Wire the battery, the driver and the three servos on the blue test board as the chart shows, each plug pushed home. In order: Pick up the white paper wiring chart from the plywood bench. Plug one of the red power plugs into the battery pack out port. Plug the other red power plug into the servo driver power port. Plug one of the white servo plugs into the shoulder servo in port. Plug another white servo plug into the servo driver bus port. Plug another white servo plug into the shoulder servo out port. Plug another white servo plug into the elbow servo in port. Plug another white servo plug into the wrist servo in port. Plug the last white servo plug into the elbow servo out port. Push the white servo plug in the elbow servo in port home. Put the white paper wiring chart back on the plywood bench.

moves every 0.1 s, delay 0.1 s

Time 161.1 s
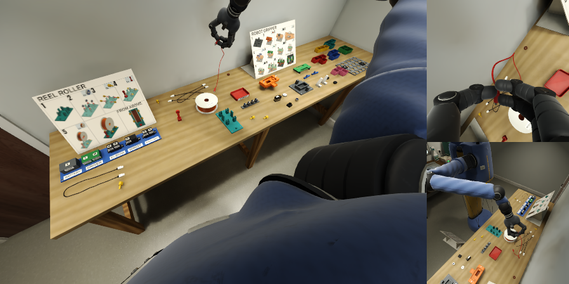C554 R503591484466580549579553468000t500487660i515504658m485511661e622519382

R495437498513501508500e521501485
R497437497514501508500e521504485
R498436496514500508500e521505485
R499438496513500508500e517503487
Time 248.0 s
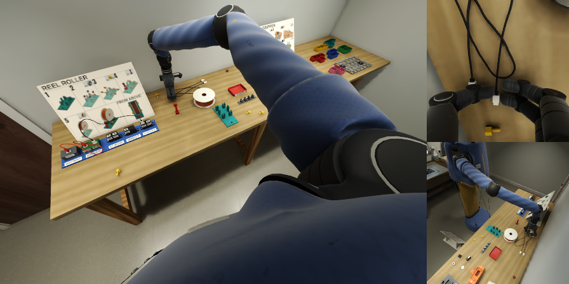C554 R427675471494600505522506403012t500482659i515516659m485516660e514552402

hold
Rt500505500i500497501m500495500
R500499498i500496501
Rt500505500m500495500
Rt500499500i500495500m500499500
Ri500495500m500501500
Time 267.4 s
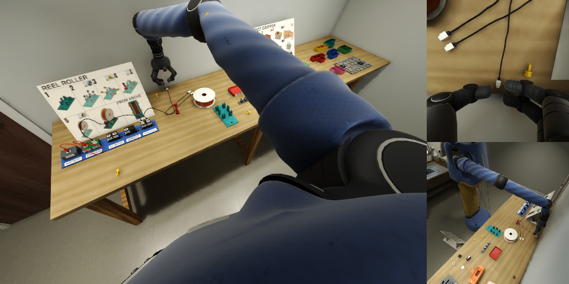C554 R419658482497600506410500457021t500478659i515521660m485521660e494543395

hold
hold
hold
hold
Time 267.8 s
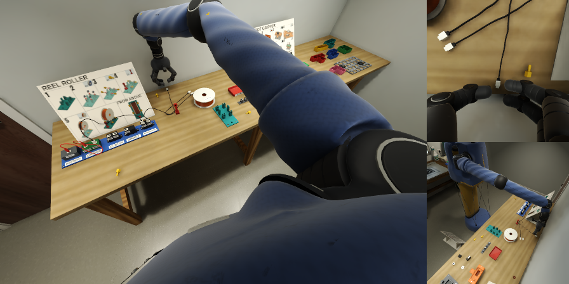C554 R419659482497600507410500456021t500478659i515521660m485521660e494544396

hold
R501499497
R502499497
hold
hold
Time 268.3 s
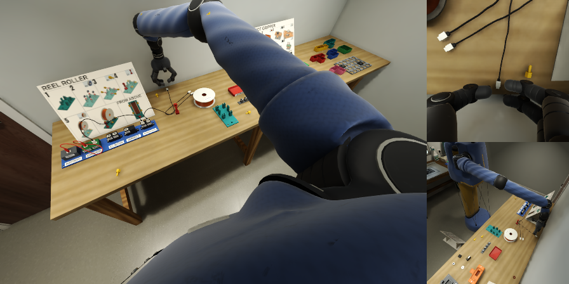C554 R419659481497600507410500456021t500478659i515521660m485521660e495544396

hold
R501515497
R501531496500501500500
R501536496
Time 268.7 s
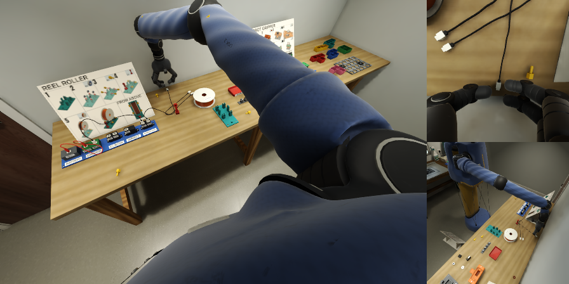C554 R419664481497600507410500457021t500478659i515521660m485521660e494545396

R501528498
R501519497
R501509497
R501503497
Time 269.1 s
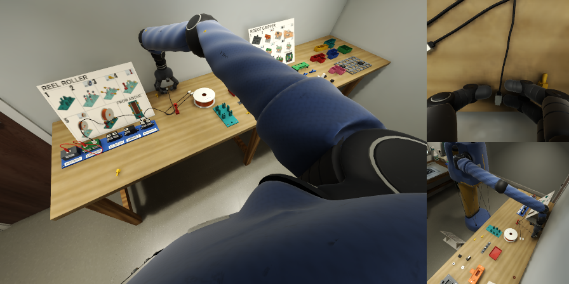C554 R420675481497600506410500457021t500478659i515521660m485521660e492555394

hold
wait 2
R501500498i500500501
hold
R501501498
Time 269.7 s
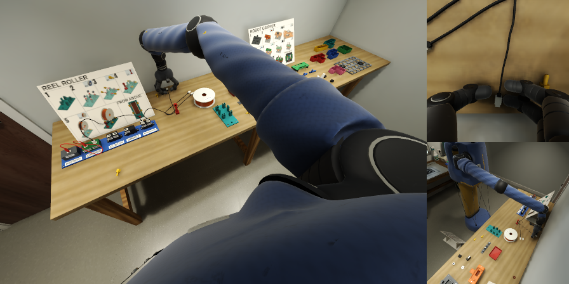C554 R420676481497600506410500457020t500478659i515520659m485521660e492556395

hold
hold
R500498499
R499496500i500500502
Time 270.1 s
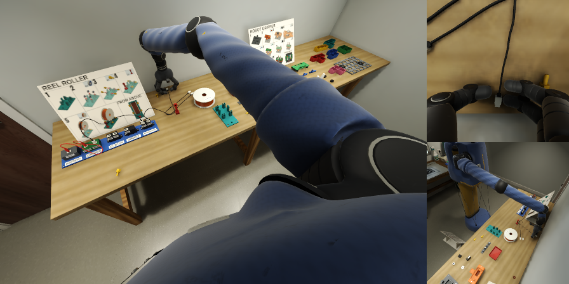C554 R420676481497600506410500457020t500478659i515520659m485521660e492556394

R499497499
R500499498
Ri500501501
hold
hold
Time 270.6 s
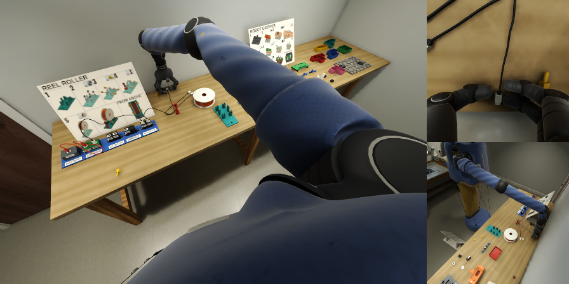C554 R419676482497600506410500457020t500478659i515520661m485521660e490556394

R499499496
Rt500504500i500495500m500496500
R499499496t500505500i500494500m500495500
Rt500505500m500495500
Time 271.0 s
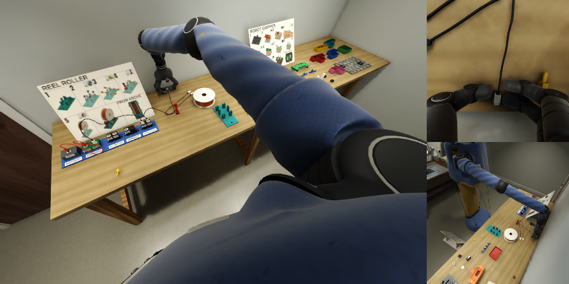C554 R419676481497600506410500457017t500480659i515518660m485519660e490556394

Rt500504500i500495500m500495500
Rt500503500i500495500m500495500
Rt500503500i500495500m500495500
Rt500504500i500495500m500495500
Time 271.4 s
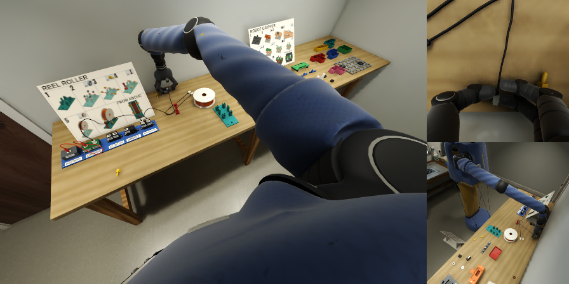C554 R419676481497600507410500457005t500484659i515512660m485513660e490556394

Rt500504500i500496500m500495500
Rt500501499i500499499m500498499
Rt500504497i500497498m500496498
Rt500505496i500497498m500495497
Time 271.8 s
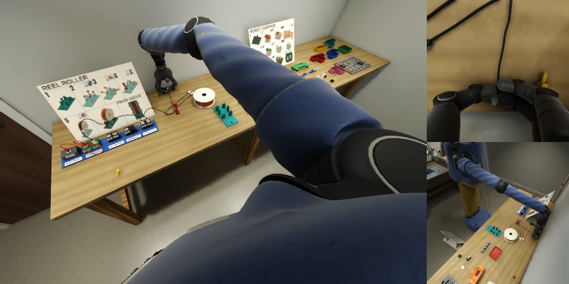C554 R419676481497600507410500457001t500486660i515508660m485511661e490556394

Rt500505497
hold
hold
Rt500507496i500497498m500494497
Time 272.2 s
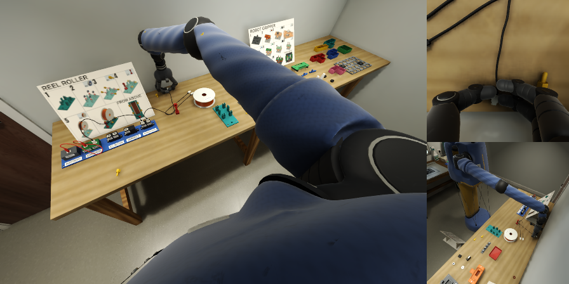C554 R419676481497600507410500457000t500486659i515506659m485511661e490556394

R501497497t500509495i500495498m500492496
R501493497
R501488498t500510494i500496498m500491496
R501484498i500496498
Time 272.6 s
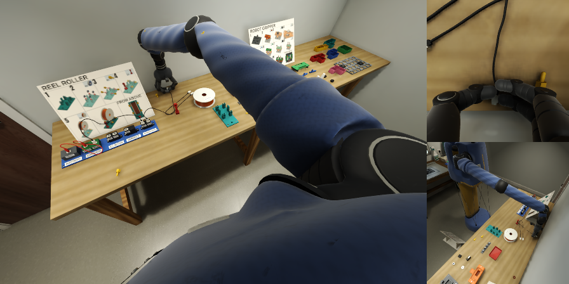C554 R419674481497600507410500457000t500486659i515504658m485511661e491556394

R501484497
R501488497
R501493498
R501495498
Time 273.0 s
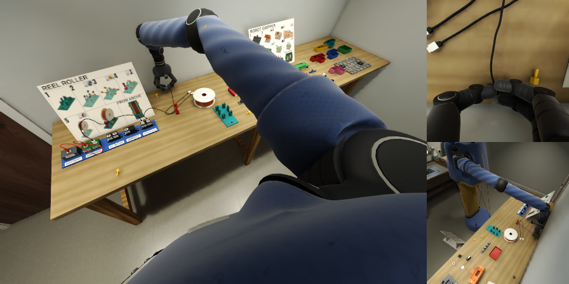C554 R418669481497600507410500457000t500487659i515503658m485511661e492552395

hold
hold
hold
R501485497502495500500
R501472496504488501500
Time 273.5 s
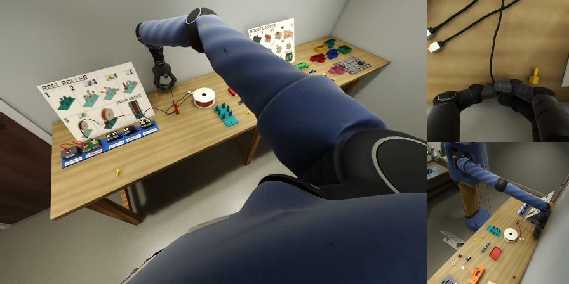C554 R419668481497600507410500457000t500487660i515503658m485511661e492551395

R503462492507480502500
R503459487510473502500e551472515
R501457482512469501500e555480513
R500460473513466500500e557488511
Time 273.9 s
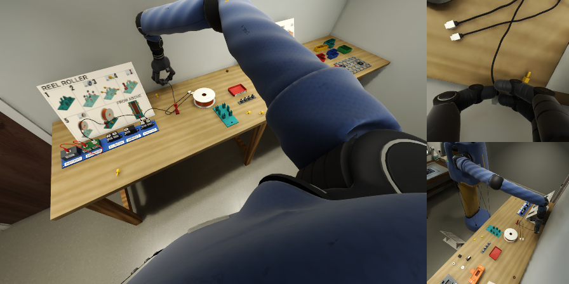C554 R419654479492598516425504434000t500487659i515503658m485511661e511537401

R500463464514465499500e560496509
R501466455516463499500e563507508
R501469447518460498500e559506505
R499473443520460496500
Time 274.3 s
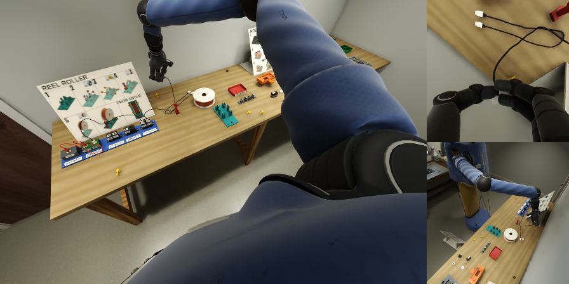C554 R419637465480593531468523408000t500487659i515503658m485511661e538532405

R494476442521460495500
R488485440522461494500
R483492441523462494500
R477500441524463493500e506497499
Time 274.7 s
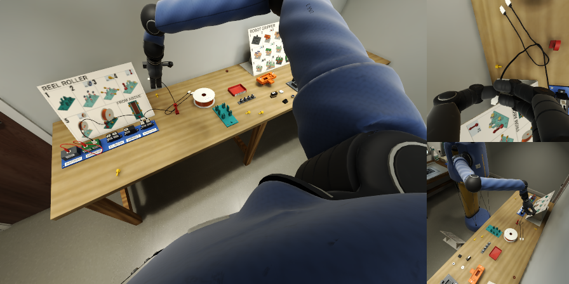C554 R417627441463583543524553419000t500487659i515501657m485512661e553528405

R473505444526464493500e496500500
R471508444529466493500e488504501
R471509445530468493500
R472509448531472492500
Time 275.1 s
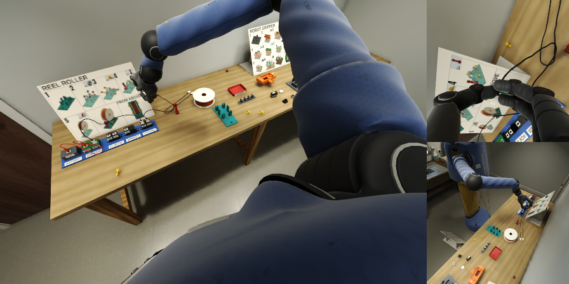C554 R406628417446568549563572469000t500487659i515501657m485512661e550526405

R472509452531475492500e466508501
R471509456531480492500e462517501
R470510459531485491500e456522498
R470512461531488491500t500509494m500489495e449525497
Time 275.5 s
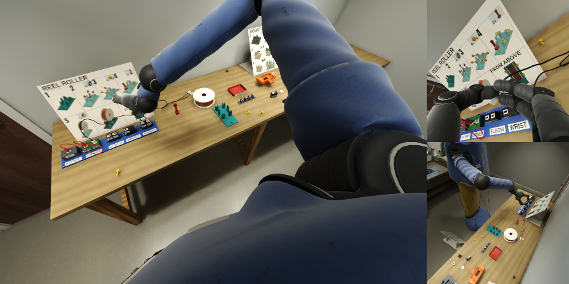C554 R394632397434551555572564527000t500488659i515501657m485512661e536530405

R469510465530493490500e445531494
R469510468528497490500e440531489
R468511470527500490500e431527483
R469513474525502489500e437536481
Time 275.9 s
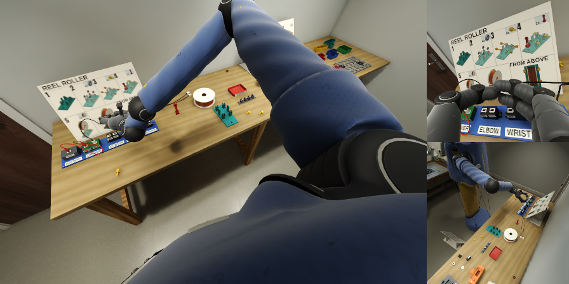C554 R382636382433535566574533558000t500491657i515502657m485512663e514544403

R470514479523505489500e449548480
R471516482521506489500e454553479
R475519487518506490500e458542476
R478521495515506492500
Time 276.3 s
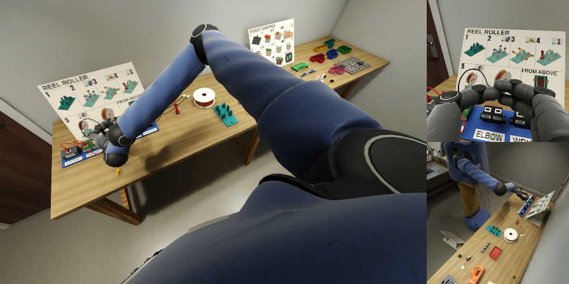C554 R370642374442520579580499560000t500492655i515502657m485510663e493564395

R485519502510504494500
R492513503505502497500
R498505503
hold
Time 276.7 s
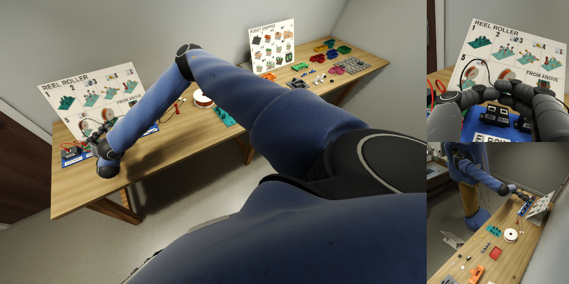C554 R364650374448512584583483553000t500492655i515502657m485510663e481573387

hold
R499499499
hold
hold
hold
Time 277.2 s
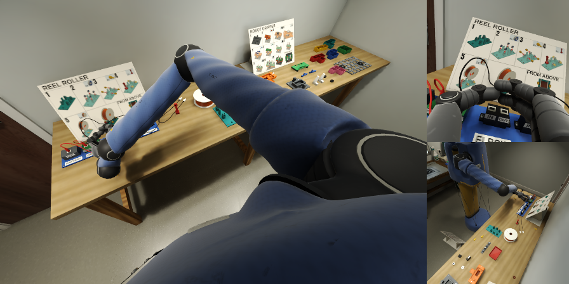C554 R363650374448512585583483553000t500492655i515502657m485510663e481573387

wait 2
R499499500
hold
R499499499
hold
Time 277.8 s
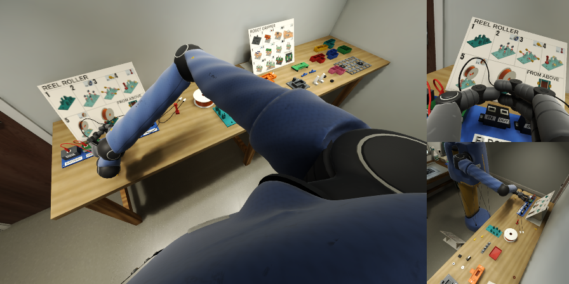C554 R363650375448512585583483553000t500492655i515502657m485510663e481573387

hold
R503499494499497498500
R506499490497494496500
R510498486493487492500
R514498482489481488500
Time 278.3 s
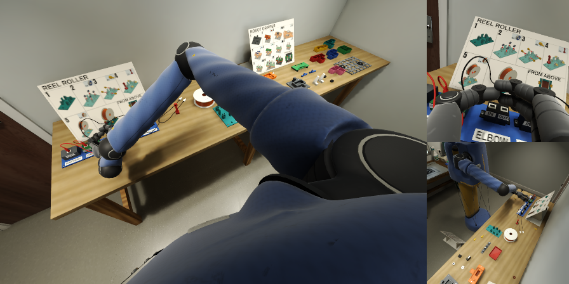C554 R365651373445515582580482557000t500492655i515502657m485510663e483571389

R517498482487481484500
R517500482487483481500
R514501484487488481500
R511501487488493483500e530524510
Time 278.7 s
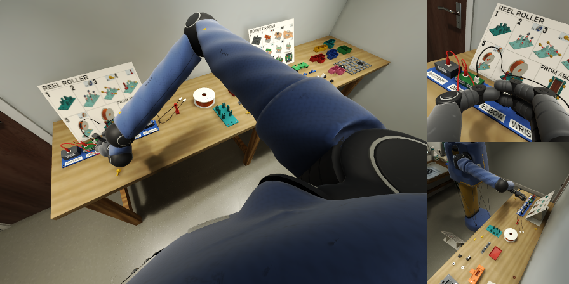C554 R371651365432540561558478579000t500492655i515503657m485510663e493553396

R511502489489497483500e499499501
R512500486488500481500e475469492
R514501485486505478500e466463487
R516502486484508476500e467459485
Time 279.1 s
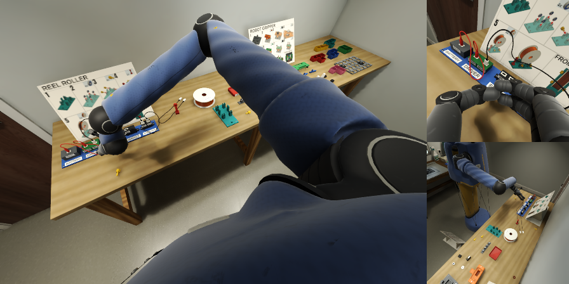C554 R378653358444569546546479587000t500493655i515503657m485510663e492549395

R517503487482510477500e470450484
R517507488481510478500e477460486
R515510489480508479500e489486493
R511513491478506481500
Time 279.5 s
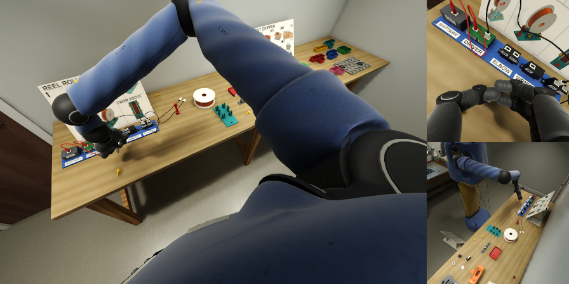C554 R386657354471590533550485585000t500493654i515503657m485508662e484536391

R509517493477504483500e498512500
R505516496482502487500e494500497
R501512497488501492500e494501497
R499507498494500496500
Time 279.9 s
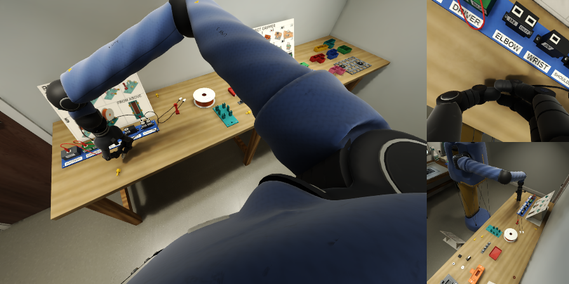C554 R390664350496600506553497585000t500493654i515503657m485508662e483537390

R500503499497500498500
R500501499
hold
hold
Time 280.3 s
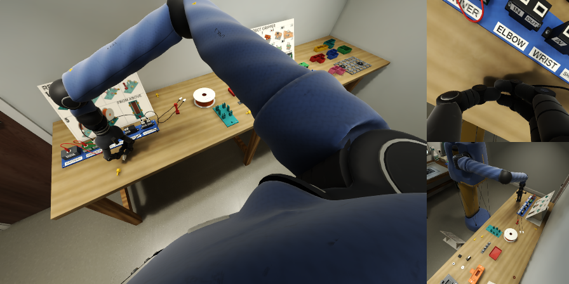C554 R391666350500600500553500585000t500493654i515503657m485508662e482538390

hold
hold
R501494499500506500500
R503488500500515500500
R504481501500528500500
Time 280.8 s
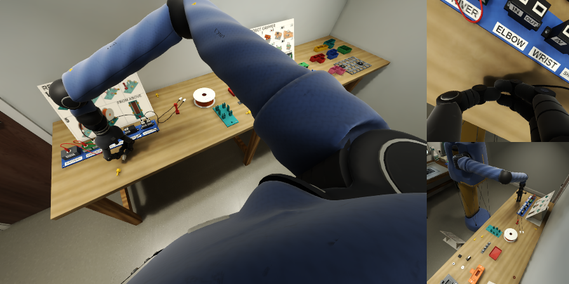C554 R391666350500600500556500583000t500493654i515503657m485508662e483538390

R505478502500540500500
R505476502500547500500
R505476501500548500500
R505476502501547500500e507499503
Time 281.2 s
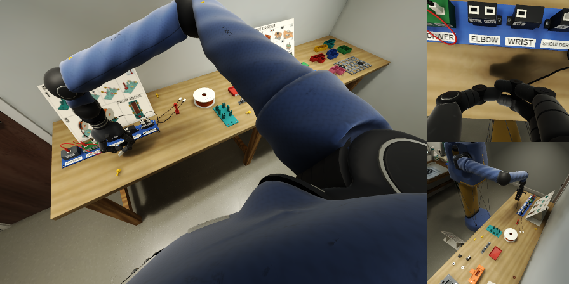C554 R393657352500600500591501542000t500493654i515503657m485508662e488538393

R505476502500547499500e507497503
R505476502500546499500e507487502
R506478502500544500500e507481501
R508479503500543500500e511485503
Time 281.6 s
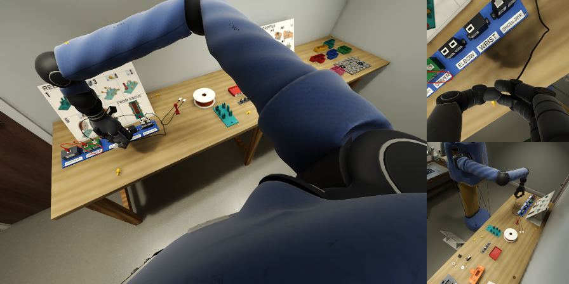C554 R395647353500600500596500472000t500493654i515503657m485508662e492536394

R511482505500543500500e511481502
R514485506500543499500e513483503
R515485508500544500500e518493506
R517490509500545500500e519489505
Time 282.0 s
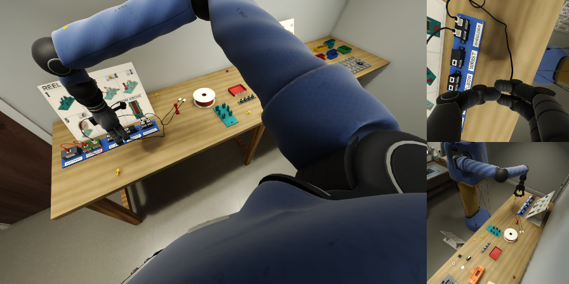C554 R401639356500600500553500415000t500493654i515503657m485508662e499527396

R520493510500547500500e520489505
R521494507500548500500e521500507
R516499498499545499500e513504505
R508503489499542500500e503496500
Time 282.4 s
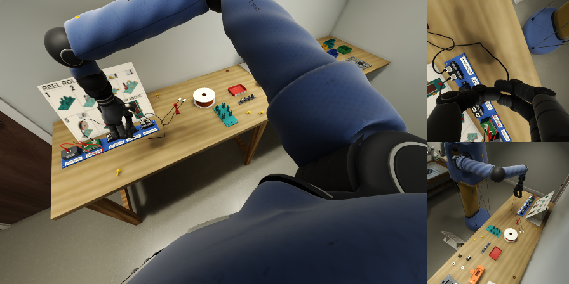C554 R408636360499600501494500400000t500493654i515503657m485508662e506524398

R501507483500541500500e495498498
R497509481500542499500
R495512481500544499500
R495516485500546500500
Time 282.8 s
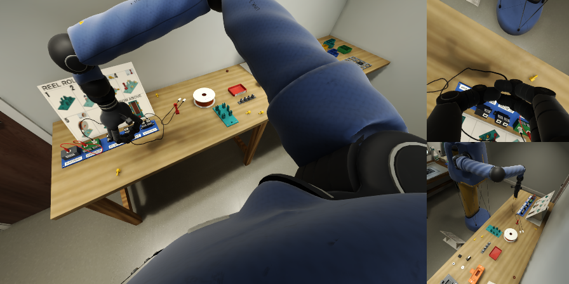C554 R410639355500600500436500423000t500493654i515503657m485508662e504525398

R496519488500547501500e495525502
R498521491500545500500e496524502
R498520493500543500500e495517500
R498521495501544500500e493507498
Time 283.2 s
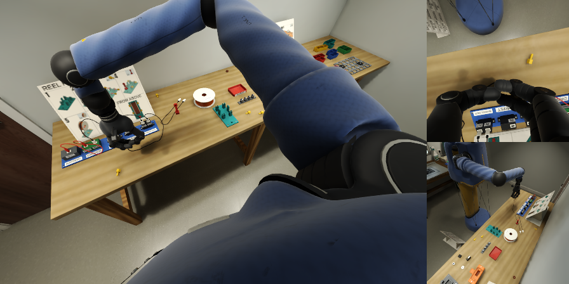C554 R408648350500600499402500482000t500493654i515503657m485508662e501535398

R498522497501545501500e497511500
R499521498500539501500e497510499
R500522499500532501500e497504499
R499519499500521500500e496506499
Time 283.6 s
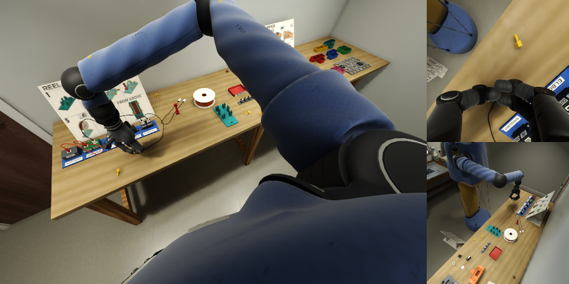C554 R408657349500600500410500544000t500493654i515503657m485508662e498539397

R499516497500511500500e499511501
R500513497500505500500e500512501
R500507499
R499503499
